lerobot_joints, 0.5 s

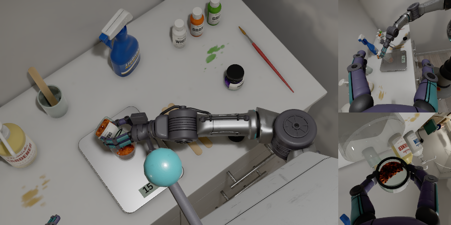R joints 80 34 96 88 -107 -22 -51, 482 -7 126, 59 72 -37, -56 69 46, 42, tips 0 -29 96, 8 23 97, -8 25 97. L joints 149 76 61 107 -23 -62 17, 292 170 318, 23 -89 -39, -90 -4 -43, 83, tips 0 50 96, 8 -49 97, -8 -49 97. Torso joints 304. Camera 99 83 1211, 30 -19 -94, -60 -80 -2
{"right_j1.pos": 79.9, "right_j2.pos": 33.6, "right_j3.pos": 96.3, "right_j4.pos": 88.4, "right_j5.pos": -107.2, "right_j6.pos": -22.2, "right_j7.pos": -51.2, "right_grip.pos": 51, "right_thumb_x.pos": 0.0, "right_thumb_y.pos": -29.2, "right_thumb_z.pos": 96.1, "right_index_x.pos": 7.6, "right_index_y.pos": 23.5, "right_index_z.pos": 96.6, "right_middle_x.pos": -7.6, "right_middle_y.pos": 25.0, "right_middle_z.pos": 96.8, "left_j1.pos": 149.1, "left_j2.pos": 75.6, "left_j3.pos": 61.2, "left_j4.pos": 107.4, "left_j5.pos": -22.6, "left_j6.pos": -62.3, "left_j7.pos": 16.8, "left_grip.pos": 100, "left_thumb_x.pos": 0.0, "left_thumb_y.pos": 50.0, "left_thumb_z.pos": 96.0, "left_index_x.pos": 7.6, "left_index_y.pos": -49.4, "left_index_z.pos": 96.7, "left_middle_x.pos": -7.6, "left_middle_y.pos": -49.4, "left_middle_z.pos": 96.7, "t1.pos": 303.8}

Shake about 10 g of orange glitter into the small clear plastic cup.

{"right_j1.pos": 79.7, "right_j2.pos": 34.1, "right_j3.pos": 95.4, "right_j4.pos": 89.0, "right_j5.pos": -108.8, "right_j6.pos": -19.5, "right_j7.pos": -50.9, "right_grip.pos": 33, "right_thumb_x.pos": 0.0, "right_thumb_y.pos": -13.2, "right_thumb_z.pos": 93.8, "right_index_x.pos": 7.6, "right_index_y.pos": 12.2, "right_index_z.pos": 94.6, "right_middle_x.pos": -7.6, "right_middle_y.pos": 11.6, "right_middle_z.pos": 94.6, "left_j1.pos": 149.0, "left_j2.pos": 75.6, "left_j3.pos": 61.1, "left_j4.pos": 107.3, "left_j5.pos": -22.6, "left_j6.pos": -62.4, "left_j7.pos": 16.7, "left_grip.pos": 100, "left_thumb_x.pos": 0.0, "left_thumb_y.pos": 50.0, "left_thumb_z.pos": 96.0, "left_index_x.pos": 7.6, "left_index_y.pos": -49.4, "left_index_z.pos": 96.7, "left_middle_x.pos": -7.6, "left_middle_y.pos": -49.4, "left_middle_z.pos": 96.7, "t1.pos": 303.8}
